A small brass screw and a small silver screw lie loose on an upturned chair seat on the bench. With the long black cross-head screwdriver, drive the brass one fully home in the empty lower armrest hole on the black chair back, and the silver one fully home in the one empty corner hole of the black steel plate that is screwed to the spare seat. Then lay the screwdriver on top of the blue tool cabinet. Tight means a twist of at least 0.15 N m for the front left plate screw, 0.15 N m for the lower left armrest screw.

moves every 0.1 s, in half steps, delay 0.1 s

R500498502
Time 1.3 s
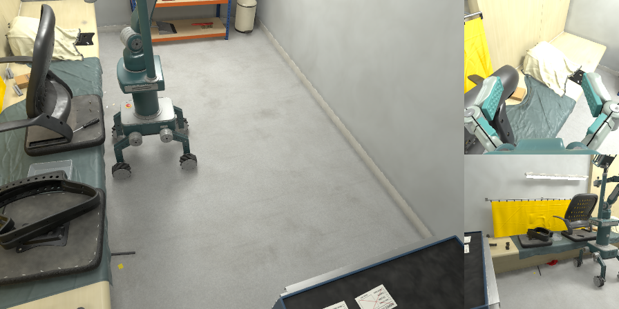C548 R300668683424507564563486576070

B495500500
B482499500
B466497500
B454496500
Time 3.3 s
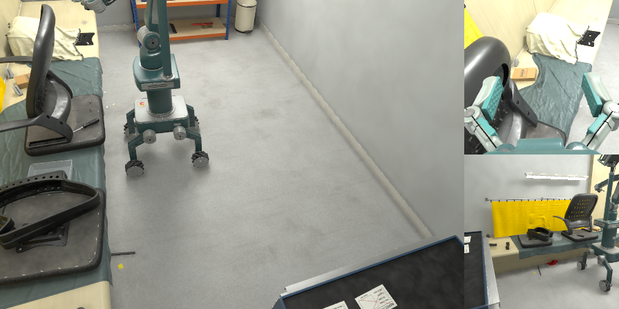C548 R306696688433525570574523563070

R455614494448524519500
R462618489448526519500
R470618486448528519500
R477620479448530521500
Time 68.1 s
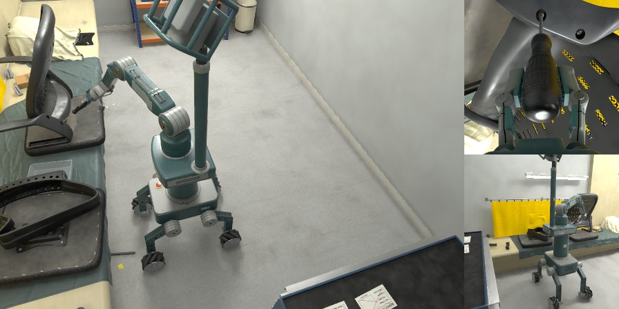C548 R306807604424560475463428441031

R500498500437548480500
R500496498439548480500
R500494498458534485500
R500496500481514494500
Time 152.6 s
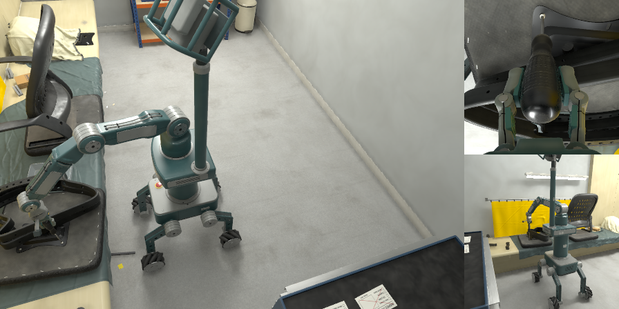C548 R319824419500600501403500474031

R500484502500458500500
R502490502500412500500
R502496502500392500500
R501496504500386500500
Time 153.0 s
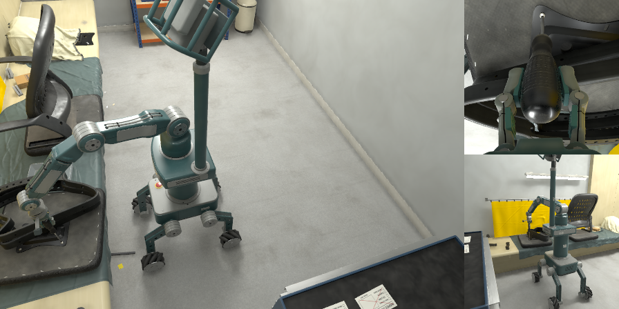C548 R319822419500600501411500454031

R501496504500386500500
R499496504500386498500
R498496502500384498500
R500496502500386500500
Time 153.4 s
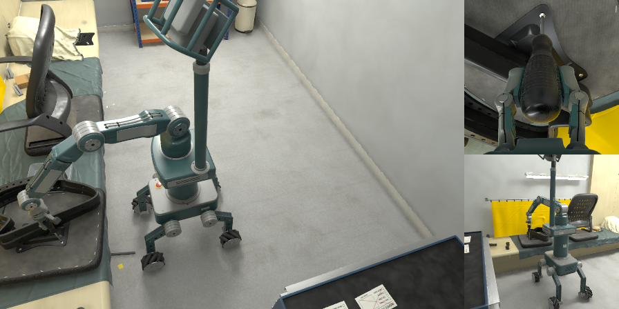C548 R319822420500600501487501401031

R500496500500386500500
R500496500500386500500
R500496502500384500500
R500494500500384500500
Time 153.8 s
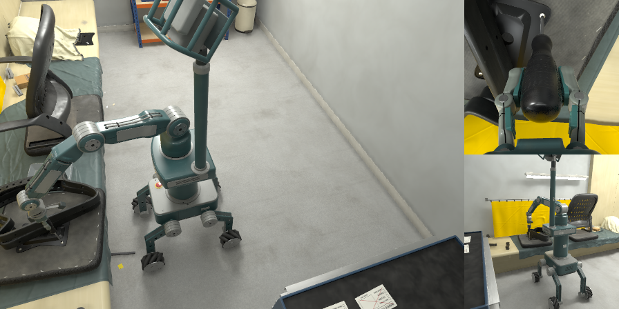C548 R319823420500600501558501418031

R500494500500386500500
R500496500500386500500
R500496502500386500500
R498496500500386498500
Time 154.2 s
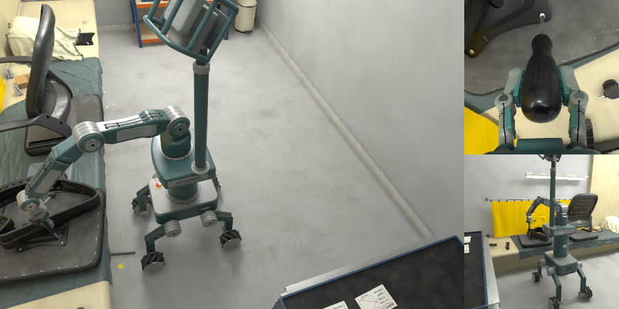C548 R319822419499600500600501501031

R498496500500384498500
R504496499500386500500
R504496499500384500500
R504496499500386500500
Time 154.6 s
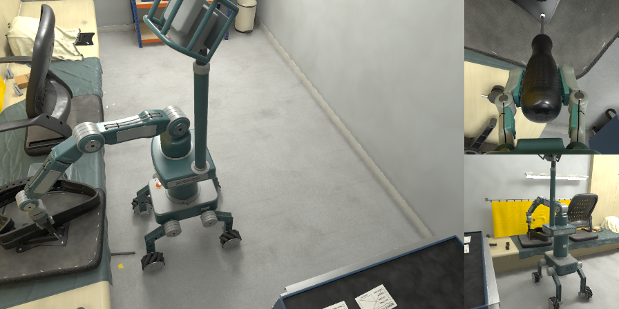C548 R319823419500600501564500577031

R504496501500386500500
R504494501500394500500
R502494502500434500500
R500496502500476500500
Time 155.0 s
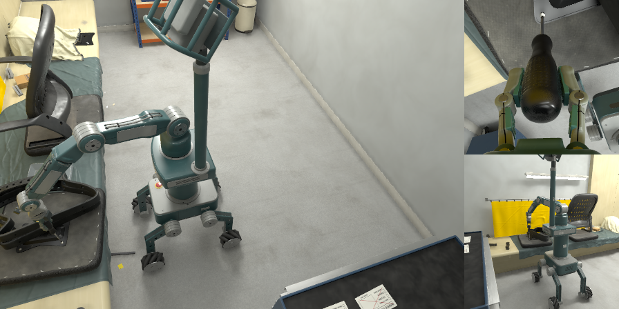C548 R319822419499600501491499600031

hold
hold
R500504502
R501512504498508500500
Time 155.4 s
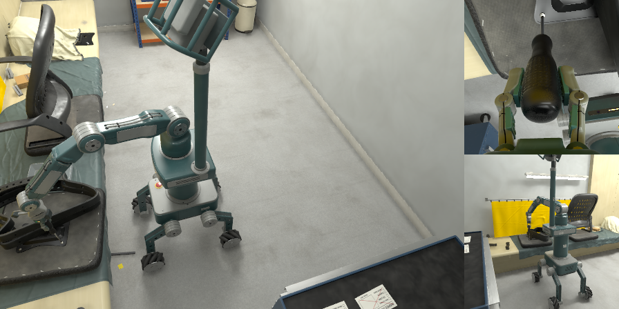C548 R319822419499600501487499599031

R501508504498546500500
R498502500500590500500
R500502500500610500500
R498502502500614500500
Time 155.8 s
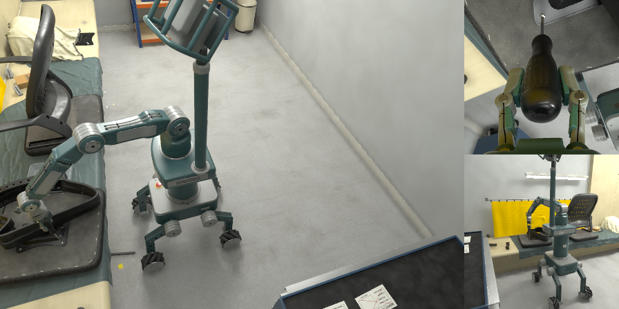C548 R318824419500600501531499595031

R503502504498616502500
R503502504498618502500
R504502503498616502500
R501502504498616500500
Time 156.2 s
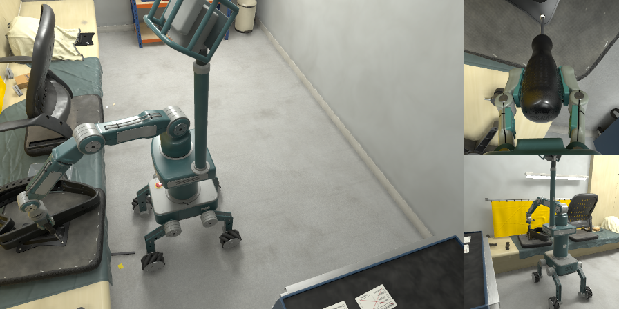C548 R319824419500600501587500549031

R501502506498616500500
R501502504500616500500
R504502503500616502500
R504502503500618502500
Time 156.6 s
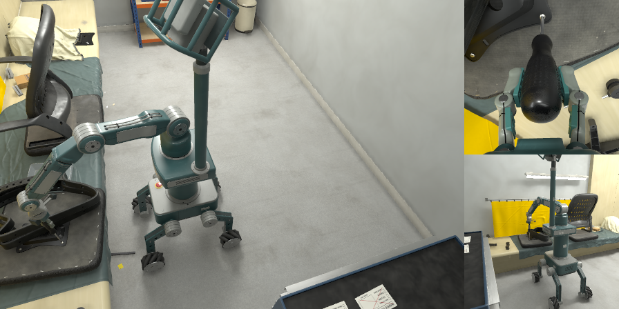C548 R318824420500600501590500457031

R504502501500618502500
R500502502500618500500
R503502504500614500500
R507502505498616502500
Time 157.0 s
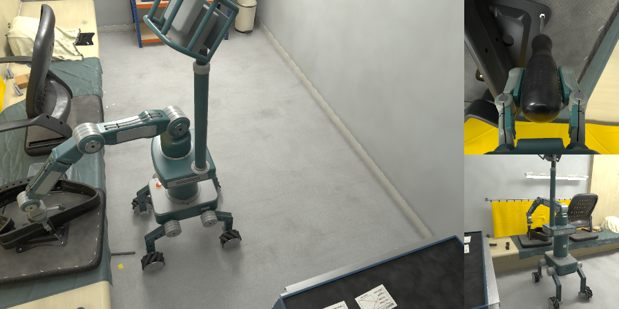C548 R319824420500600501536501407031

R508502501500616502500
R506502499500618500500
R506502501498618500500
R502502502498618500500
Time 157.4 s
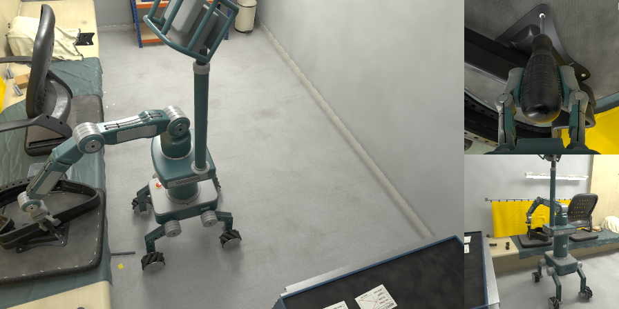C548 R319824420499600501444500417031

R502502502498616500500
R502500502498608500500
R502494502498568500500
R502486500500518500500
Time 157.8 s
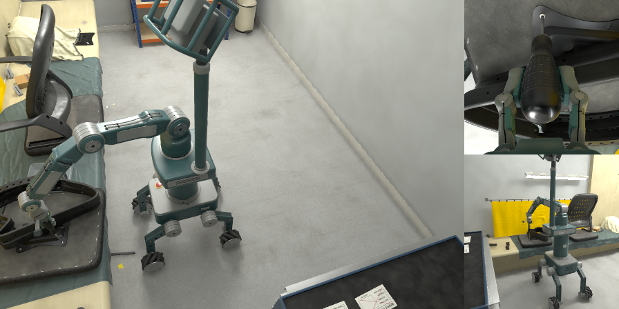C548 R319824420500600501403500475031

R502484500500458500500
R502490502500412500500
R503496504500390500500
R499496504500386498500
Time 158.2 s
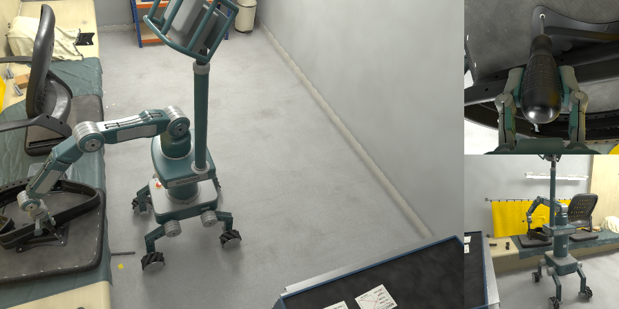C548 R319823419499600501411500454031

R497496504500386498500
R501496504500388500500
R500496502500386500500
R500496502500384500500
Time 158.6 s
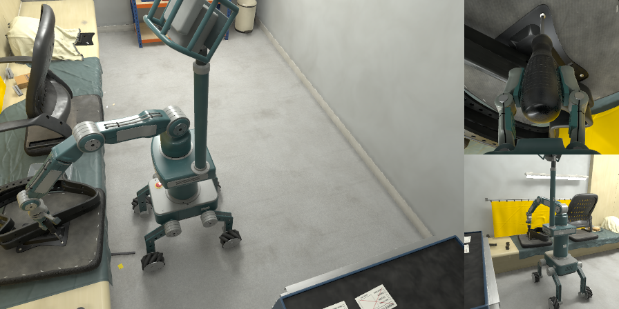C548 R319823420499600501486500401031

R496496503500384498500
R500494500500386500500
R500496500500386500500
R500496500500384500500
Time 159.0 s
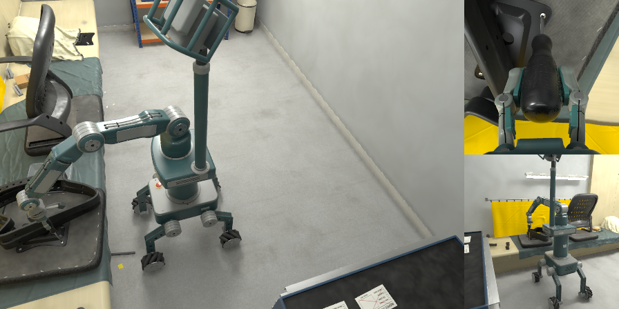C548 R319823420499600501566501425031

R498496500500384498500
R502494500500386500500
R502496500500384500500
R502496500500384500500
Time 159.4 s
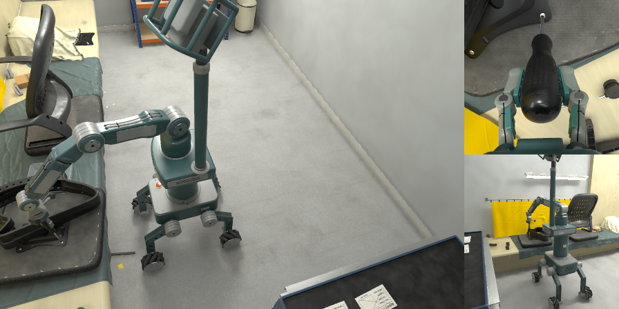C548 R319823419499600501600501501031

R502496500500386500500
R502496500500386500500
R500496500500386498500
R500496500500386498500
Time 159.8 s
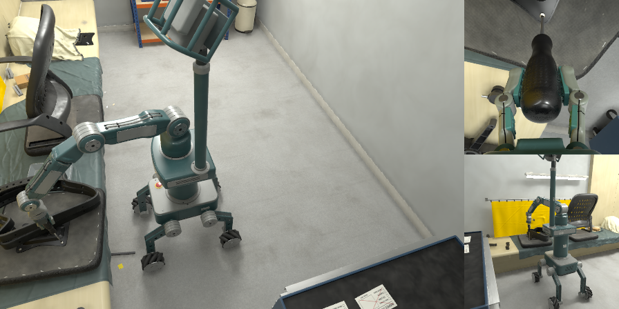C548 R319823419499600501572500569031

R504496501500386500500
R504496501500392500500
R502494502500432500500
hold
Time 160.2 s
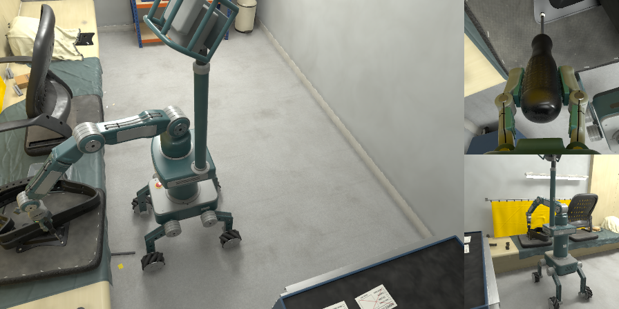C548 R319823419499600501497499600031

hold
R501496504498500500500
hold
R500496502500500500500
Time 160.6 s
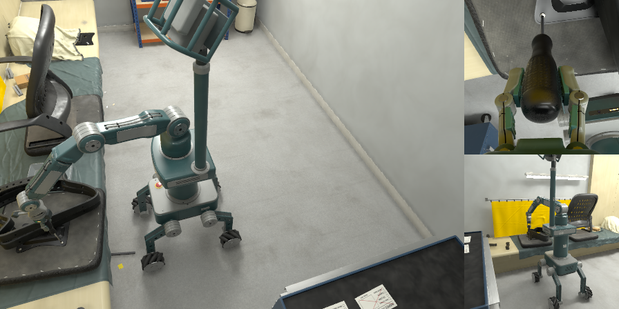C548 R319823419499600500487500599031

hold
hold
R502496502
R504498501
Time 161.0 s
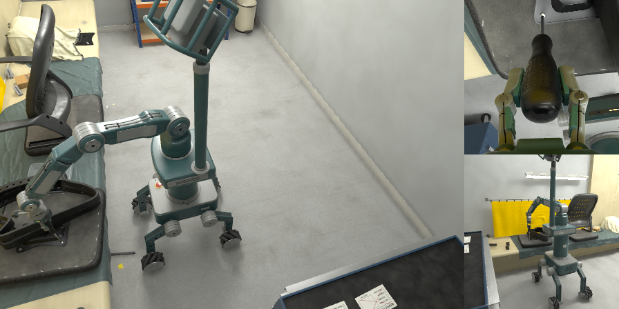C548 R319823419499600501487499599031

R502504502
R502510502
R500508502
hold
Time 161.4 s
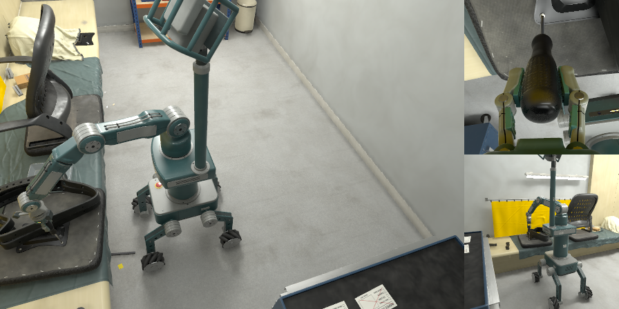C548 R319824419499600501487499599031

hold
hold
R503502504498546500500
R501500504498594500500
R498500500500614500500
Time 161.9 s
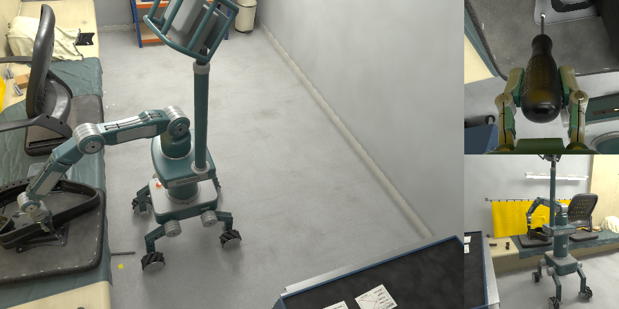C548 R319824419499600501499499600031

R500502500500616500500
R502502502500616502500
R503500504498616502500
R501502506498616500500
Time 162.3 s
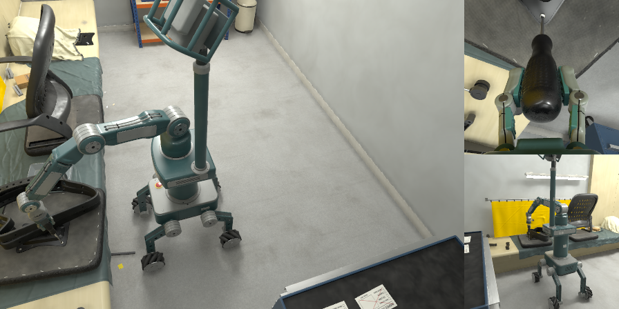C548 R319824419499600501581500558031

R501502506498618500500
R500502502500616500500
R504502501500616502500
R504502503500616502500
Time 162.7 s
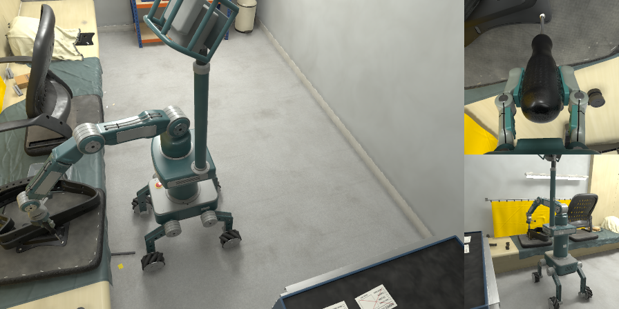C548 R318824419500600501599500487031

R503502508498616500500
R503502506498616500500
R503502504500616500500
R504502501500618500500
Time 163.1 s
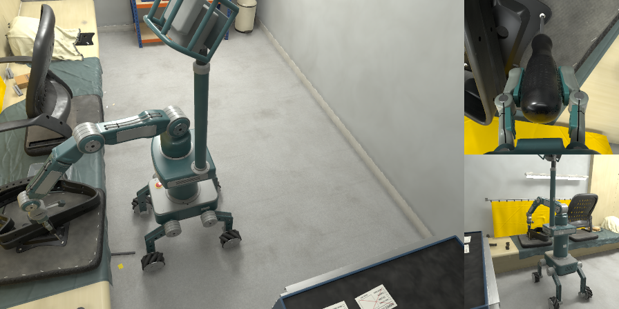C548 R319824420499600500555500417031

R502502502500616500500
R502502502500614500500
R504502503498616500500
R506502503498618502500
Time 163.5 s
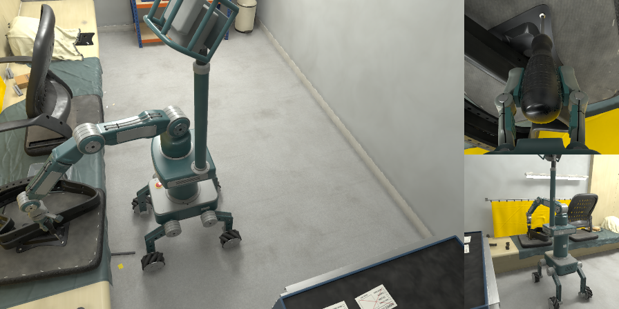C548 R319824420500600501463501407031

R506502503498616502500
R504502501498614500500
R502500502498608500500
R502492500500568500500
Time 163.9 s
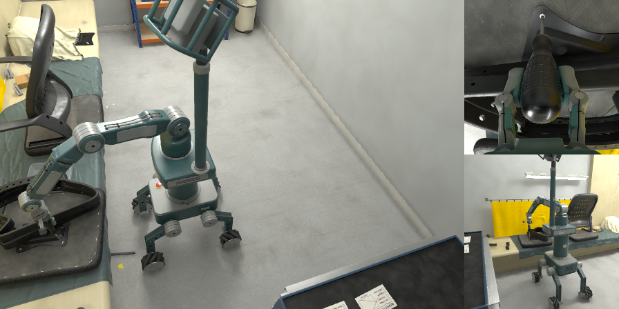C548 R319824420499600501409500458031

R502486500500520500500
R502486502500458500500
R501490504500410500500
R501494504500390500500
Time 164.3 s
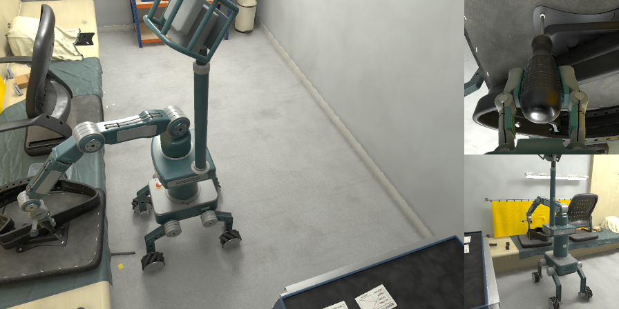C548 R320823419499600501407500464031

R498496502500386498500
R498496502500386498500
R500496502500386500500
R500496502500386500500
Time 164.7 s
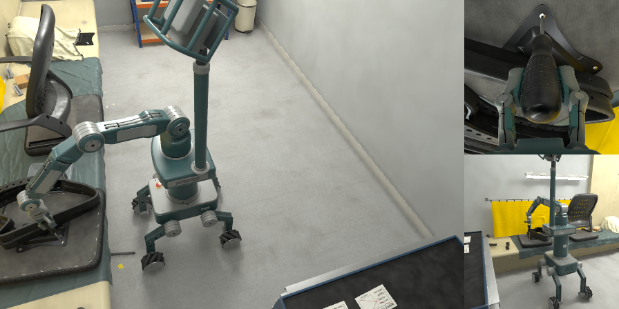C548 R319823420500600501456501410031

R500496502500384500500
R498496500500386498500
R500494500500386500500
R500496500500386500500
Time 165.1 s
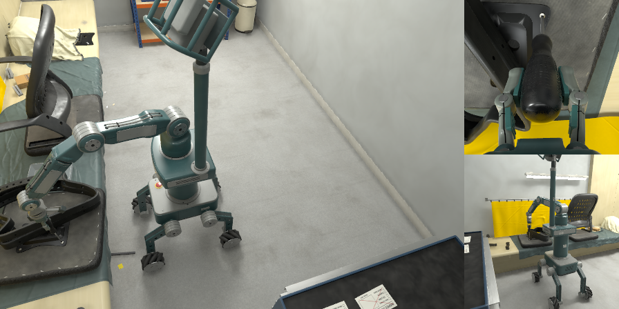C548 R319823420500600501539501408031

R500496500500386500500
R498496500500384498500
R502494500500384500500
R502496502500386500500
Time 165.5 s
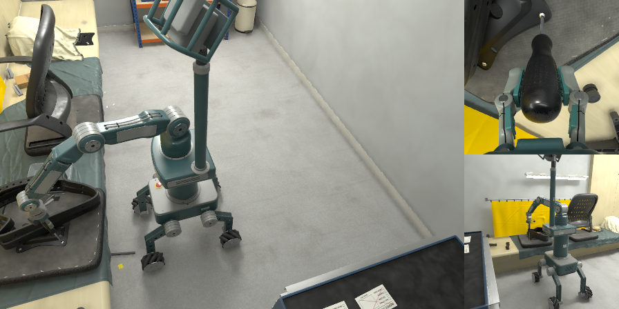C548 R318823419500600501598500479031

R504496501500386500500
R502496500500386500500
R502496500500384500500
R500496502500384498500
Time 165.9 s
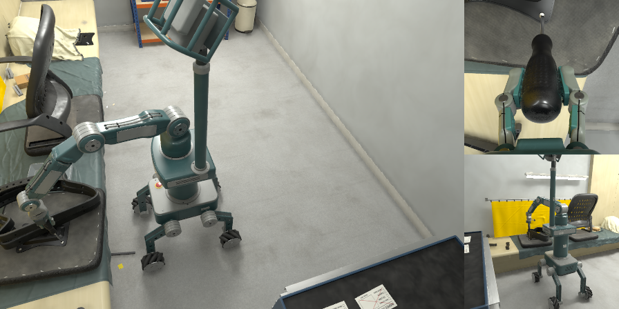C548 R319823419499600501586500551031

R500496502500384498500
R504496501500386500500
R504496501500394500500
R502494500500434500500
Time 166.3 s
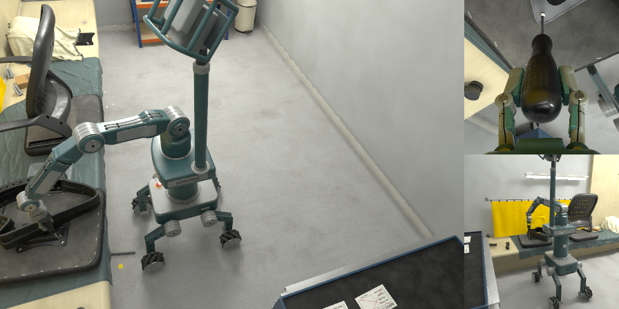C548 R319823419500600501507499600031

R500496500500476500500
R502496502
hold
R501494504498500500500
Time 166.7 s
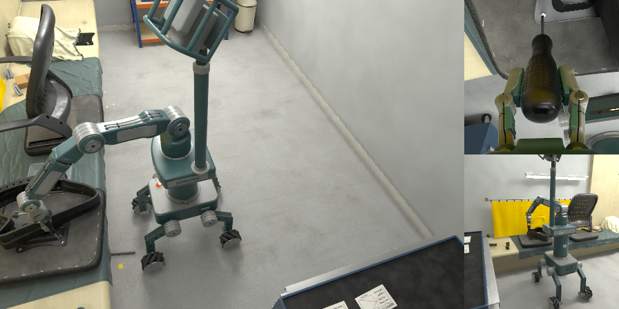C548 R319823419500600501487499599031

hold
R501496504
hold
R500506502
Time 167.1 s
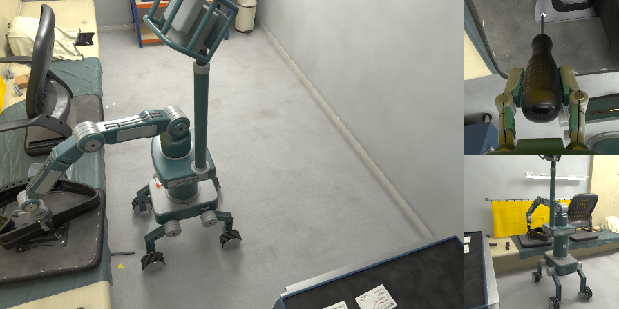C548 R319823419499600500487500599031

R500512502500508500500
R500508502500546500500
R498502500500590500500
R498502502500612500500
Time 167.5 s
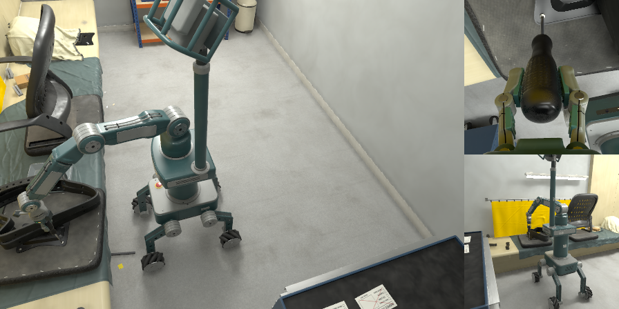C548 R319824419500600500511500599031

R500502502500614502500
R500502502500616502500
R502502502500616502500
R503502506498616502500
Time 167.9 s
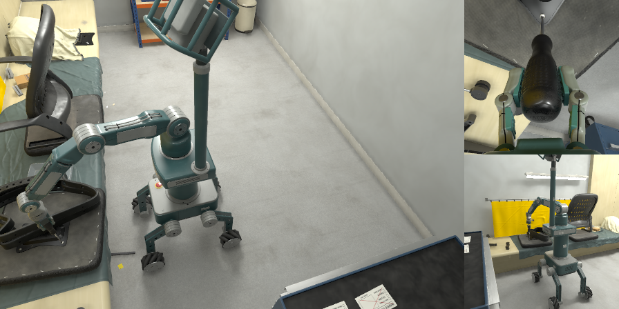C548 R319825419500600501575499566031

R503502506498616502500
R499502506498616500500
R499502504500616500500
R503502504500616502500
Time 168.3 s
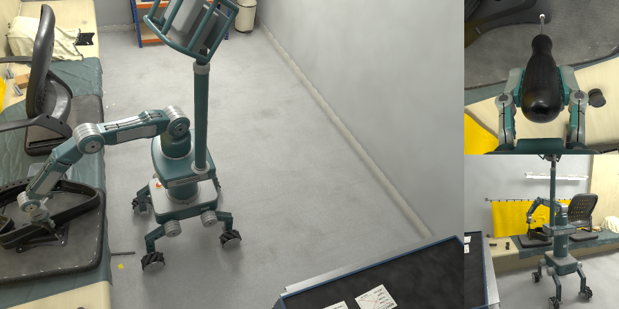C548 R318825420500600500599500486031

R504502503500614502500
R504502503500616502500
R504502503500618502500
R503502504500616500500
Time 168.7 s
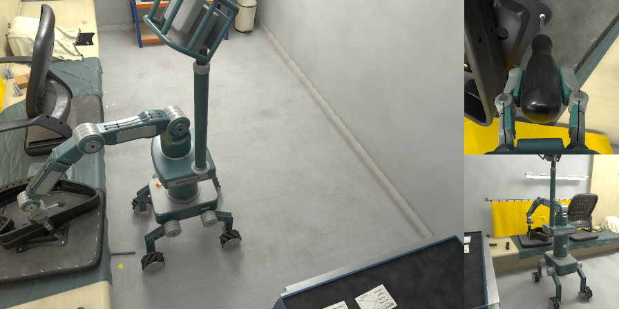C548 R319825420500600500555500416031

R502502502500616500500
R503502504500618500500
R506502501500616502500
R506502501500616502500
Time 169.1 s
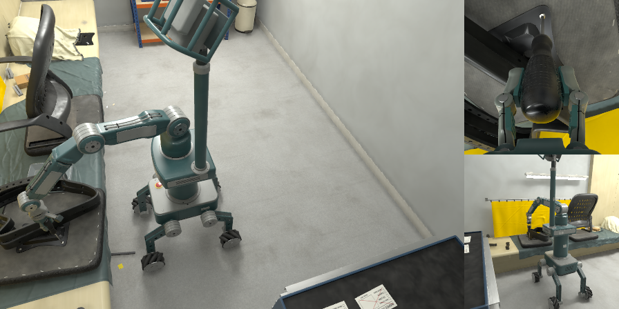C548 R319825420500600501472501404031

R502502502500616500500
R503502504498616500500
R506500501498608502500
R506494499500568502500
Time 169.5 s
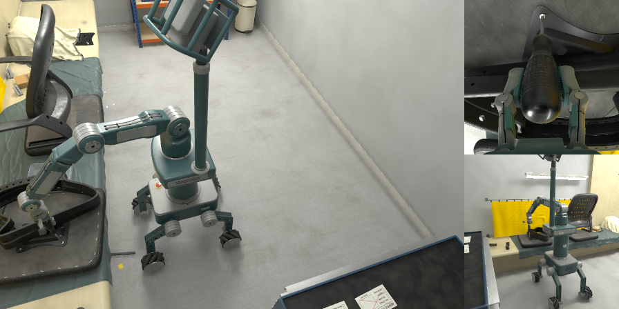C548 R319825420500600500409500458031

R502486500500518500500
R498486502500458498500
R499490504500410498500
R503496504500390500500
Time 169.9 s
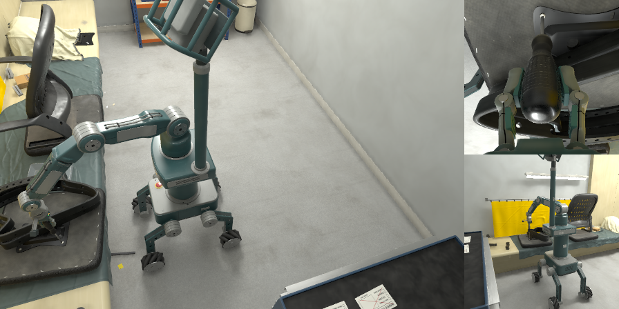C548 R319823419500600501404500473031

R500494502500386500500
R501494504500384500500
R497496504500386498500
R496496503500386498500
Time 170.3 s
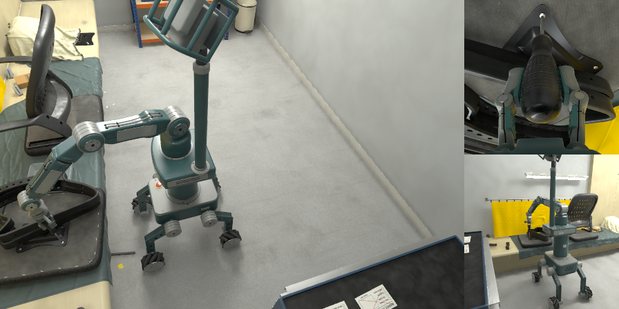C548 R319823420499600500465500406031

R500496502500384500500
R500496498500384500500
R500496500500384500500
R500496500500386500500
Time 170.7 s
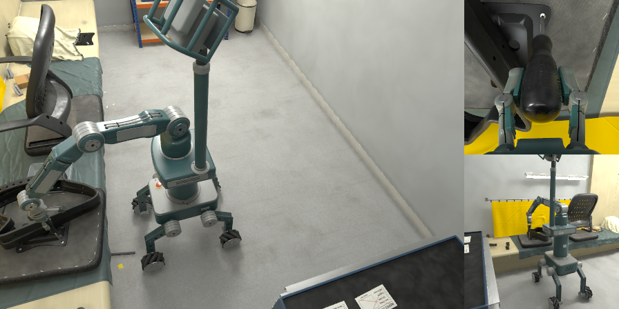C548 R319823420500600501539501408031

R500494500500386500500
R502496500500386500500
R498496500500386498500
R498496500500386498500
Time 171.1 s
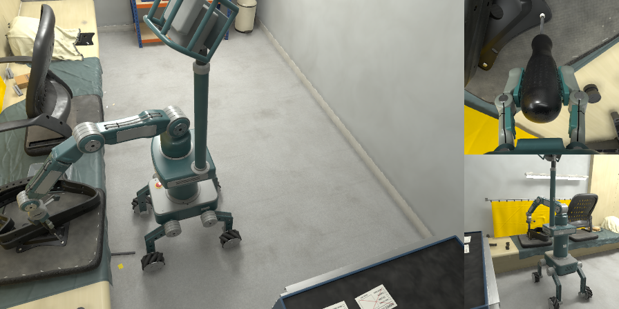C548 R319823419499600501598501479031

R502496500500386500500
R504496499500384500500
R504496499500384500500
R504496501500386500500
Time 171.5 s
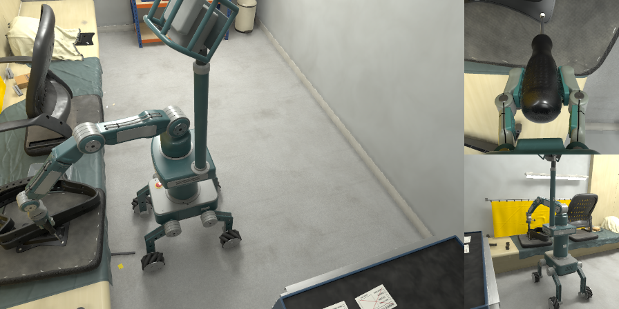C548 R319823419499600501580500560031

R504496501500384500500
R500494502500384498500
R500494502500392498500
R503496504498434500500
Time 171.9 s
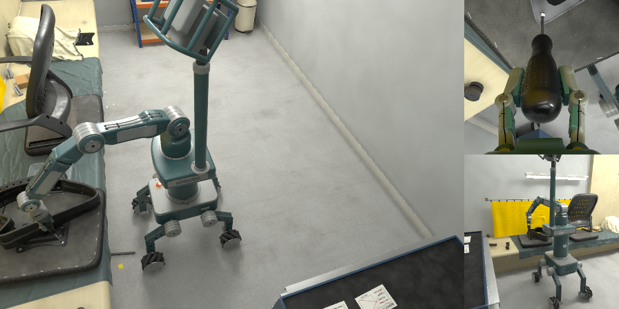C548 R319823419500600501517499598031

R503496504498474500500
R500496502500496500500
R500496500
hold
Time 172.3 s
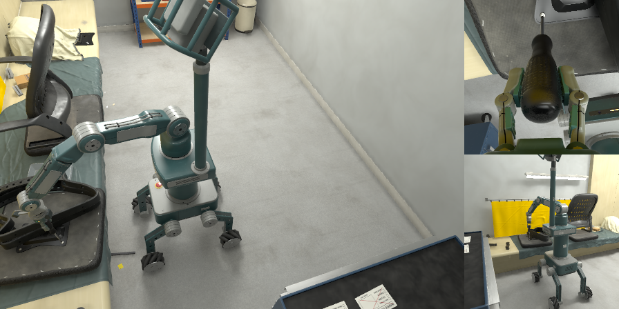C548 R319823419500600500487500599031

R500496502
R500504502
R500512502500508500500
R498508500500546500500
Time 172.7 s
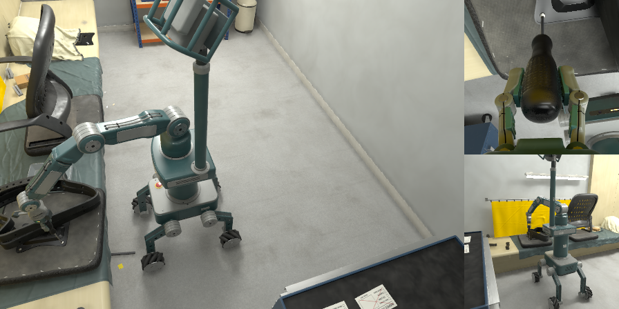C548 R319824419500600501488499599031

R498502502500590500500
R503502504498610502500
R503502506498616502500
R498502502500618500500
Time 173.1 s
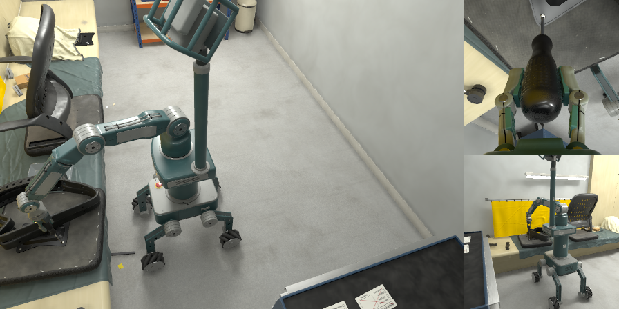C548 R319825419500600501541500591031

R498502502500616500500
R503502506498614502500
R503502506498614502500
R502502502500616502500
